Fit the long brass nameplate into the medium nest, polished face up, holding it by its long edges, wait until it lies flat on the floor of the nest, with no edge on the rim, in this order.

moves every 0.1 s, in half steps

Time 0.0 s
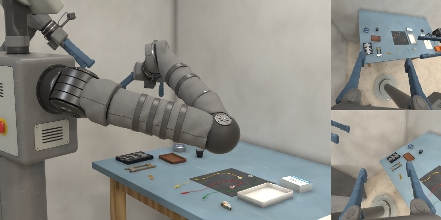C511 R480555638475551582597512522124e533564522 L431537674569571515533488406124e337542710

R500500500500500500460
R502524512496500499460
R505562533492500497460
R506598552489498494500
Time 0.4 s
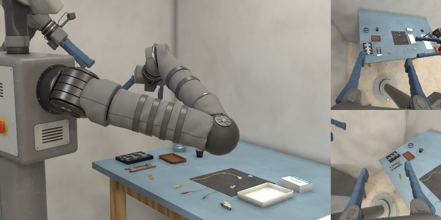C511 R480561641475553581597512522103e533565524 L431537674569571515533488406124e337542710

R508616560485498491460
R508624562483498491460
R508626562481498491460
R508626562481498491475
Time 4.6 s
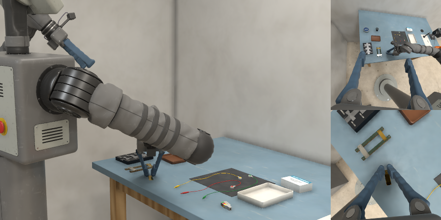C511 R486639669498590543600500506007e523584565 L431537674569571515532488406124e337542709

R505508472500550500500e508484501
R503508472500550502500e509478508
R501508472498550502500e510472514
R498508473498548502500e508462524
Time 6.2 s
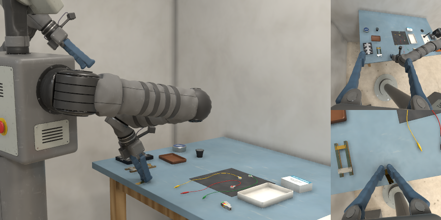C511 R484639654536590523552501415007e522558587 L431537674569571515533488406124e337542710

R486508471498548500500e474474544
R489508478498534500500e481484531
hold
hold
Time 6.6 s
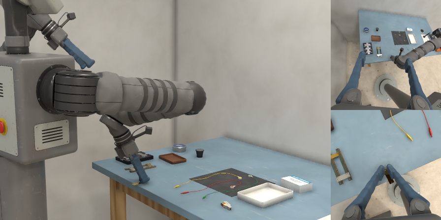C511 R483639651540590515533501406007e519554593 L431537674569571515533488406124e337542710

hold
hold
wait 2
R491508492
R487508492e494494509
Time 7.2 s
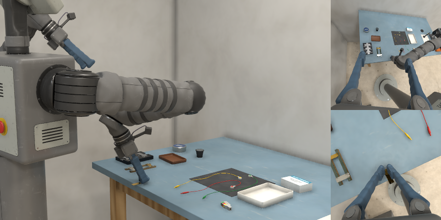C511 R482639650540590514532500405007e519554593 L431537674569571515533488406124e337542710

R485508491e494492511
hold
hold
hold
hold
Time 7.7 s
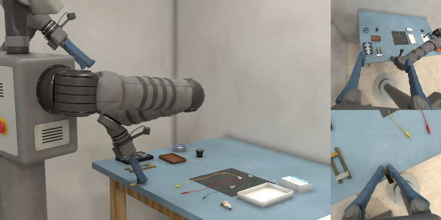C511 R481639650540590514532500405007e518552594 L431537674569571515533488406124e337542709

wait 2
R498496498498500502513
R496488499500498500500e499478506
R489486494503488496500e494462513
R479490491506476491500e486448522
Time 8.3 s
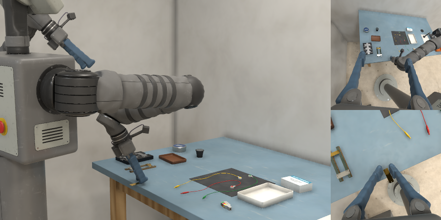C511 R480638649541590516535500406020e518550595 L431537674569571515533488406124e337542709

R472496483506468487500e481448527
R473498481509464485500e477456529
R471498481509462483500e475464528
R471500481509462485500e470464532
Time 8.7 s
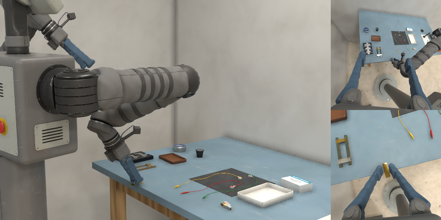C511 R475638646544585529553501416020e515542599 L431537674569571515533488406124e337542709

R478506486506472489500e473472528
R489510492e481484519
R496514497e488496512
R500514500e492502509
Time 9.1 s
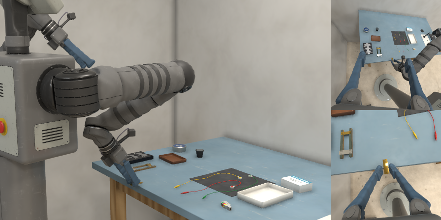C511 R473639645544583534561500421020e511539603 L431537674569571515533488406124e337542710

R500512500e495502505
hold
hold
R500500500
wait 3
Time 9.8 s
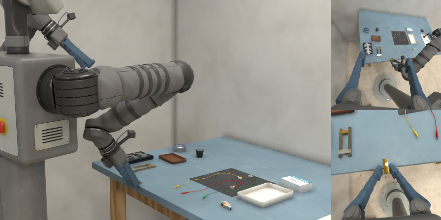C511 R473640645544583534561500421020e510539604 L431537674569571515533488406124e337542709

R500500500500500500491
hold
hold
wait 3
R505492505500498500500
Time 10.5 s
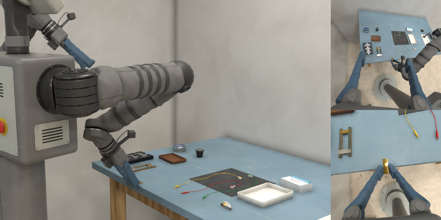C511 R473640645544583534561500421015e510539604 L431537674569571515533488406124e337542709

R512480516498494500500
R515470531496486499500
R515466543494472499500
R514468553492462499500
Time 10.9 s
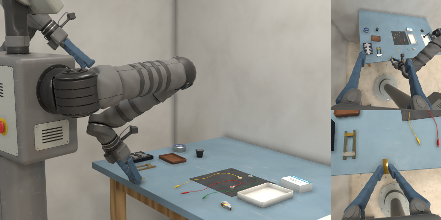C511 R475637649542583536567498425015e512535601 L431537674569571515533488406124e337542709

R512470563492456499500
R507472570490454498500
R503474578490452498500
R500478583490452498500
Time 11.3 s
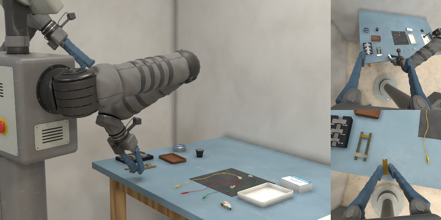C511 R476632660533585540583494444015e515530598 L431537674569571515533488406124e337542709

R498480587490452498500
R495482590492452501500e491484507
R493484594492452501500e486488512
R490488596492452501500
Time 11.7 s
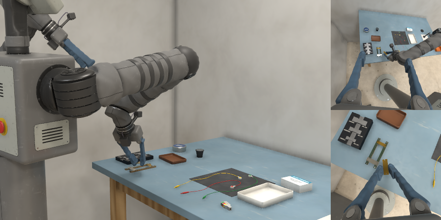C511 R476629674523588543595490469015e514528599 L431537674569571515533488406124e337542710

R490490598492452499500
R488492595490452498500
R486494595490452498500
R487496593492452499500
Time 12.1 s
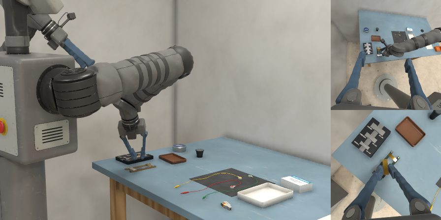C511 R474628690512590542599489496015e509528604 L431537674569571515533488406124e337542710

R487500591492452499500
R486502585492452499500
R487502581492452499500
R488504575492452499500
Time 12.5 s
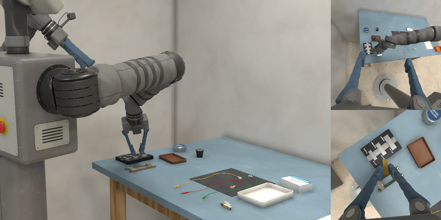C511 R472628704502592538597489523015e503533610 L431537674569571515533488406124e337542709

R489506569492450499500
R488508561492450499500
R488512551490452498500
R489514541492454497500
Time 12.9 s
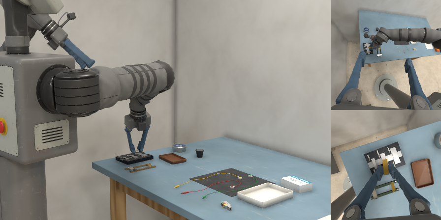C511 R471630714493594532587490549015e495542616 L431537674569571515533488406124e337542709

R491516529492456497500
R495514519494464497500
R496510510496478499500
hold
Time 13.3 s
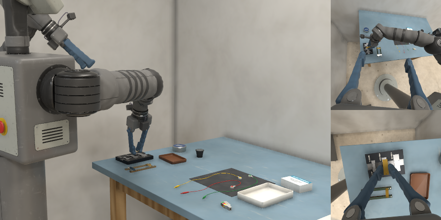C511 R470632718487596527575492566015e486547621 L431537674569571515533488406124e337542709

hold
hold
hold
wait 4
R499506504491498492500
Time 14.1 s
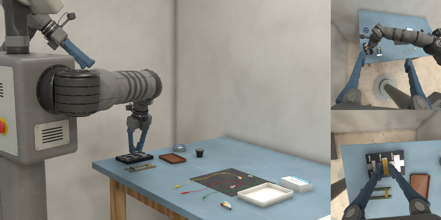C511 R469632718487596526574492567015e486548621 L431537674569571515533488406124e337542709

R498506512485494483500e399534536
R495512507479494482500e372552540
R496514499484498487500e400548526
R499518492
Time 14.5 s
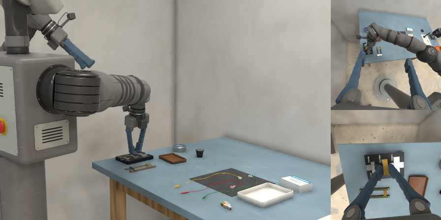C511 R469633720493598518571493570015e470554626 L431538674569571515533488406124e337542709

hold
R499508496
R496506497
R496504499500500500510
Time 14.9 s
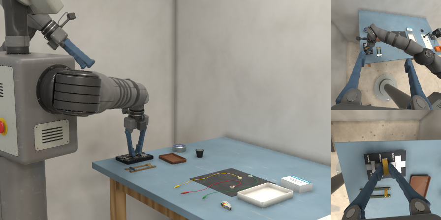C511 R469635719495599516572493569015e468556626 L431537674569571515533488406124e337542710

R498502500500500500503
R498502500503500505500
R500502498510504514500
R502502498516506523500
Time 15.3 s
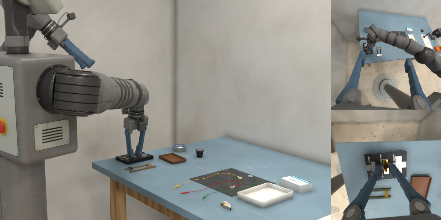C511 R469635719493598517572493569024e472556625 L431537674569571515533488406124e337542709

R503502496519508530500
R501500496521508532500
R501500496523508532500e592542444
R503500496520506528500
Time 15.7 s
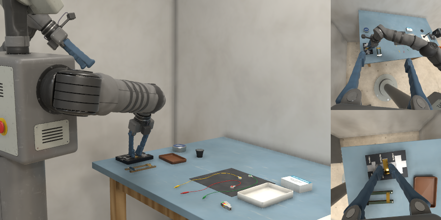C511 R469635719478593529576497565018e489559617 L431537674569571515532488406124e337542709

R502502498513504518500
R502502498
hold
R500502500500500500491
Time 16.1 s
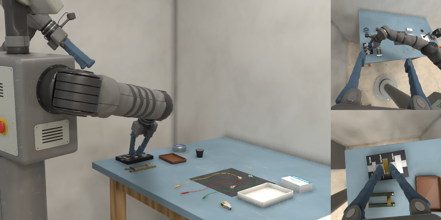C511 R469635718471589535577500563018e495563613 L431537674569571515533488406124e337542709

R500504500
hold
R500504502
R499504504
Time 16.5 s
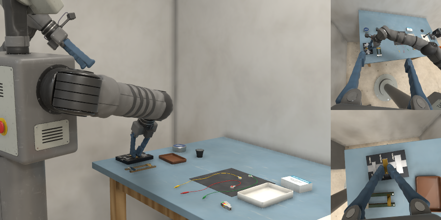C511 R469635718472589535577500563008e494563613 L431537674569571515533488406124e337542710

R497502504
R495502505
R495502505
R495502505
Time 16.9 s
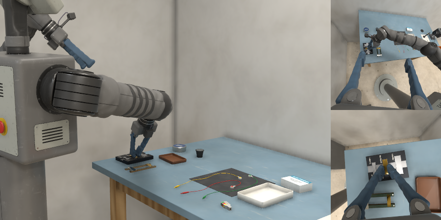C511 R469635719471589535577500563008e494563614 L431537674569571515533488406124e337542709

hold
hold
R498502502
hold
hold
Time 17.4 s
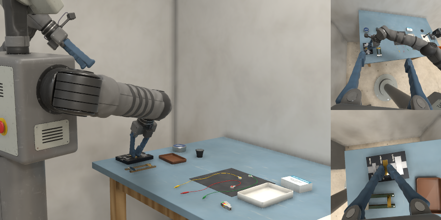C511 R468635719472589535577500564008e493563614 L431537674569571515533488406124e337542709

R498492502504500503500
R500480500507500505532
R505464497509500508500
R510454491509500508500
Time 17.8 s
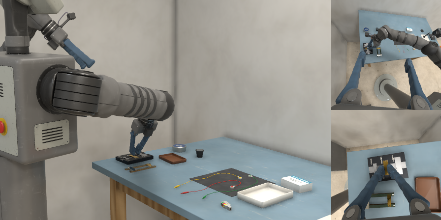C511 R468632719469587538577500563008e496563612 L431537674569571515532488406124e337542709

R507462493
R505478495503500505500
hold
hold
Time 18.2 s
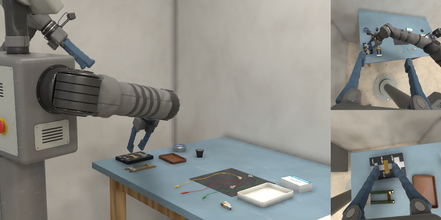C511 R469628718467586540577500563040e500562610 L431537674569571515533488406124e337542709

hold
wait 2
R499468496500500500530
R498434488
R497406469
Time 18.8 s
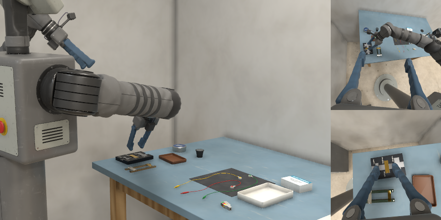C511 R469624718467586540577500563040e502560609 L431537674569571515533488406124e337542709

R494398450
R491402430
R489414419
R490442436
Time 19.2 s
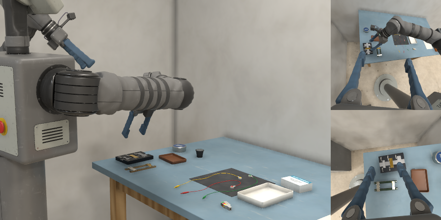C511 R468608708468586540578499563070e512551601 L431537674569571515532488406124e337542709

R494468461
hold
hold
hold
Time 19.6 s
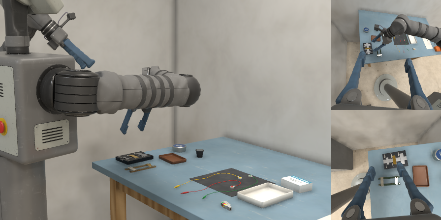C511 R467604703467586540577500563070e515549598 L431537674569571515533488406124e337542709

hold
hold
hold
hold
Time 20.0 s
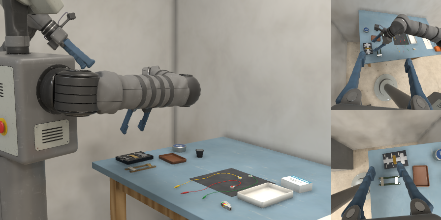C511 R467604703467586540577500563070e515549598 L431537674569571515533488406124e337542709

hold
hold
hold
hold
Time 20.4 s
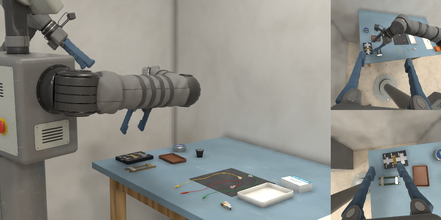C511 R467604703467586540577500563070e515549598 L431537674569571515533488406124e337542709

hold
hold
hold
hold
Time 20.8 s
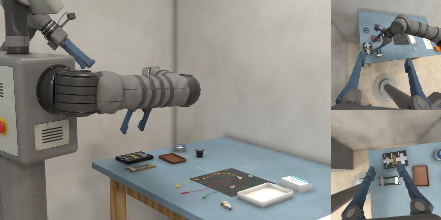C511 R467604703467586540577500563070e515549598 L431537674569571515533488406124e337542710

done
